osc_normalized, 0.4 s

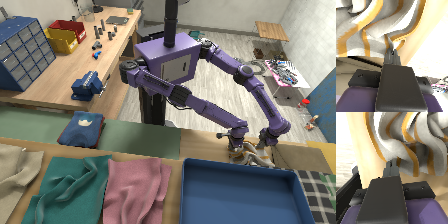R 580 118 802, 6 14 -99, 91 -42 -1, 4. L 667 280 802, 1 1 -100, -87 50 0, 5. Base. Camera 762 -511 1686, -51 39 -76, 55 83 6

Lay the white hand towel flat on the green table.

[-0.057, -0.081, 0.244, 0.029, -0.005, -0.072, 1.00, -0.024, -0.044, 0.247, 0.030, -0.034, 0.033, 1.00, 0.000, 0.000, 0.000]
